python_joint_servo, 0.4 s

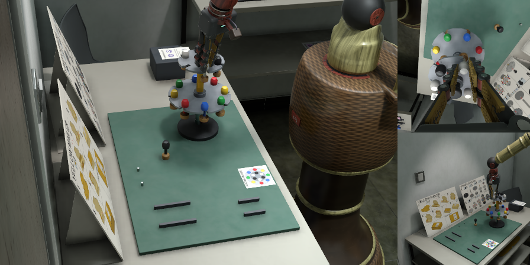R joints -11 -7 42 90 -18 54 94, 540 32 292, 8 -24 -97, 95 31 0, 22. Torso joints 256. Base. Camera 1055 1434 1146, -27 -76 -60, -95 31 4
arm.servo_j([-0.197, -0.130, 0.740, 1.579, -0.313, 0.944, 1.634])
arm.gripper.move(0.022)
torso.move(0.256)
base.move(0.000, 0.000, 0.000)

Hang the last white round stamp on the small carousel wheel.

arm.servo_j([-0.197, -0.130, 0.742, 1.580, -0.318, 0.941, 1.637])
arm.gripper.move(0.034)
